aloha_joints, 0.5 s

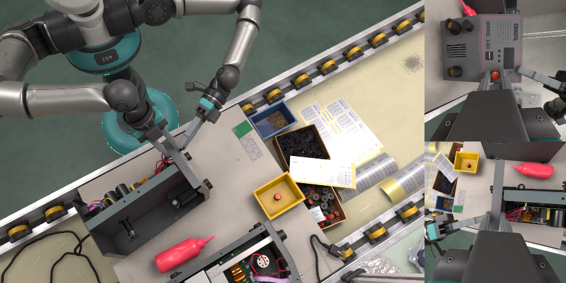R joints 123 15 -102 95 -75 66 -113, 432 85 305, 33 26 -91, 25 -95 -19, 21. L joints 17 78 -26 127 123 -18 42, 411 121 248, 55 -80 -22, 14 -17 98, 21. Torso joints 140. Camera 748 79 1179, -32 12 -94, 36 93 0
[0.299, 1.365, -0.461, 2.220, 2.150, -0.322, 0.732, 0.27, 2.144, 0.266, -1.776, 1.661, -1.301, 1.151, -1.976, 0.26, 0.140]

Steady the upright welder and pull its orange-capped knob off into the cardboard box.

[0.290, 1.372, -0.447, 2.223, 2.165, -0.320, 0.723, 0.00, 2.149, 0.260, -1.779, 1.661, -1.304, 1.157, -1.976, 0.00, 0.140]
